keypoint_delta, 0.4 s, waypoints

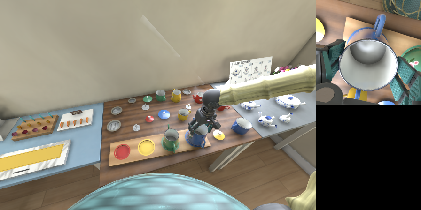R 232 570 370, 0 100 -1, -98 0 -19, 89. Base. Camera 1489, 0 71 70, 100 0 0

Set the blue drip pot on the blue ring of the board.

R500502503490499498509500502 B500500500
